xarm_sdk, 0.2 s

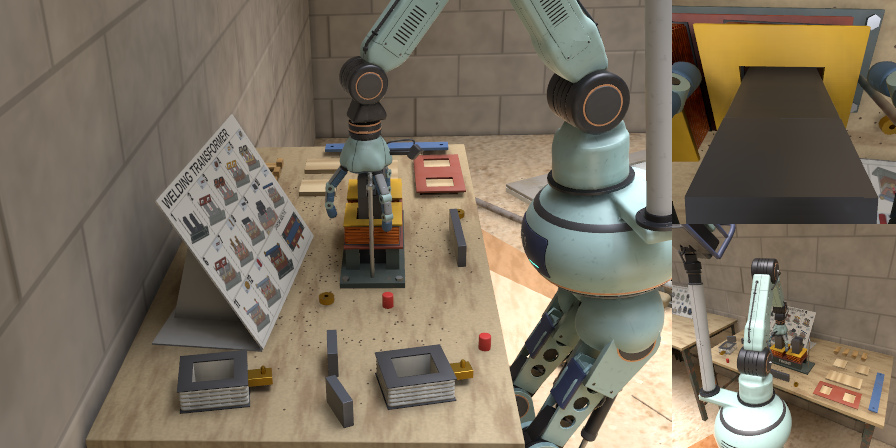R 411 56 113, 0 0 -100, 63 78 0, 121, tips 0 -70 147, 61 35 147, -57 32 147. Base. Camera 608 1551 802, -8 -90 -43, -99 11 -4
arm.set_servo_cartesian([411.4, 56.4, 112.8, 180.0, -0.4, 141.1])
arm.set_gripper_position(722)
arm.move_thumb(0.0, -69.7, 146.5)
arm.move_index(60.7, 34.9, 146.8)
arm.move_middle(-57.0, 32.0, 146.9)
base.move(0.0, 0.0, 0.0)

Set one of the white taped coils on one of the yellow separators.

arm.set_servo_cartesian([410.9, 57.2, 147.3, 179.9, -0.3, 141.1])
arm.set_gripper_position(709)
arm.move_thumb(0.0, -66.9, 146.4)
arm.move_index(58.4, 33.8, 146.7)
arm.move_middle(-57.7, 32.7, 146.6)
base.move(-0.2, -0.2, 0.0)
